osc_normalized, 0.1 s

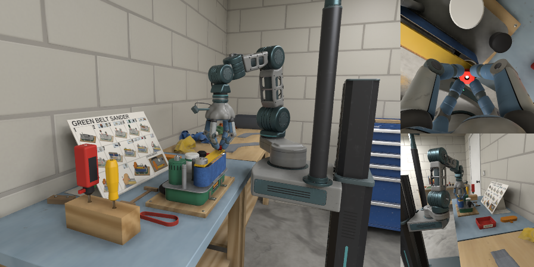R 290 157 165, -1 0 -100, -9 -100 0, 21, tips 0 -20 157, 20 0 156, 0 20 157, -20 0 157. Base. Camera -93 1059 370, 45 -88 -17, -89 -46 1

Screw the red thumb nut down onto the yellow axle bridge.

[0.000, 0.000, 0.000, 0.004, 0.003, 0.249, 0.70, 0.000, -0.016, 0.002, 0.015, 0.000, 0.001, 0.000, 0.014, 0.001, -0.015, 0.000, 0.001, 0.000, 0.000, 0.000]
